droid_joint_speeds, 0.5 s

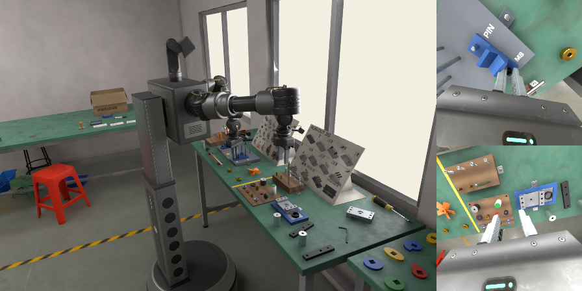R joints 116 70 -123 130 -78 1 -22, 363 -433 217, 0 0 -100, -17 -98 0, 41. L joints 89 5 -126 104 -55 -9 -67, 420 77 49, 0 0 -100, -96 -27 0, 12. Torso joints 811. Base. Camera -528 -1410 810, 46 81 -36, 86 -51 -7

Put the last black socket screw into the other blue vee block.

[0.00, 0.00, 0.00, 0.00, 0.00, 0.00, 0.00, 0.63, 0.00, 0.01, 0.00, 0.01, 0.01, -0.02, -2.01, 1.00, 0.000, 0.000, 0.000, 0.000]
